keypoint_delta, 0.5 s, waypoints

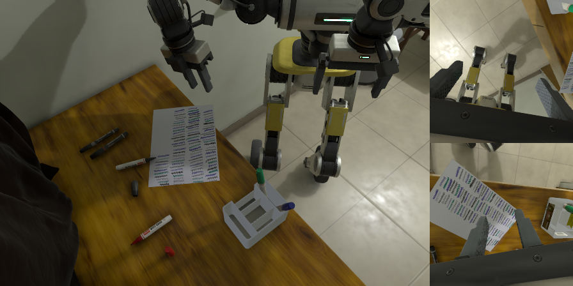R -76 531 537, 23 97 -8, 81 -24 -54, 40. L 244 474 442, 0 100 0, -99 0 15, 110. Camera 766, -6 83 56, 100 7 0

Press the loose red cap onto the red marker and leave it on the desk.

R460568449580483455510454417 L500500500
